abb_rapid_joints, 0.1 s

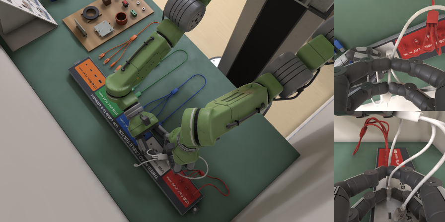R joints 7 12 36 25 102 -90 10, 613 -23 60, 27 91 -30, 96 -27 5, 0, tips 18 -8 144, 18 3 143, -18 7 145, -18 -9 144. L joints -18 21 43 47 135 131 22, 606 13 137, 9 -8 -99, 63 78 0, 0, tips 18 8 131, 18 -5 132, -18 -7 132, -18 6 132. Torso joints 724. Base. Camera 802 66 980, -32 -17 -93, -61 79 6
T_ROB_R: MoveAbsJ [6.7,12.1,35.9,25.1,102.5,-90.4,10.2], vmax, fine, tool0;
T_ROB_R: g_MoveTo 0.0;
T_ROB_R: Set_thumb [18.0,-8.0,143.6];
T_ROB_R: Set_index [18.4,2.9,143.3];
T_ROB_R: Set_middle [-18.4,7.5,144.8];
T_ROB_R: Set_ring [-18.4,-9.5,144.4];
T_ROB_L: MoveAbsJ [-18.2,21.4,42.9,46.5,134.7,131.4,22.4], vmax, fine, tool0;
T_ROB_L: g_MoveTo 0.0;
T_ROB_L: Set_thumb [18.4,8.2,131.3];
T_ROB_L: Set_index [18.4,-4.7,131.5];
T_ROB_L: Set_middle [-18.4,-7.4,132.1];
T_ROB_L: Set_ring [-18.4,6.4,131.9];
Set_torso [724.2];
Set_base [0.0,0.0,0.0];

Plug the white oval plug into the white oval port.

T_ROB_R: MoveAbsJ [6.7,12.2,35.6,25.0,102.5,-90.3,10.0], vmax, fine, tool0;
T_ROB_R: g_MoveTo 53.1;
T_ROB_R: Set_thumb [18.0,-43.5,146.9];
T_ROB_R: Set_index [18.4,28.6,150.6];
T_ROB_R: Set_middle [-18.4,18.6,142.1];
T_ROB_R: Set_ring [-18.4,-20.4,141.6];
T_ROB_L: MoveAbsJ [-18.2,21.3,42.9,46.6,134.8,131.4,22.4], vmax, fine, tool0;
T_ROB_L: Set_thumb [18.4,0.7,126.1];
T_ROB_L: Set_index [18.4,6.3,124.4];
T_ROB_L: Set_middle [-18.4,4.7,124.8];
T_ROB_L: Set_ring [-18.4,-4.9,124.3];
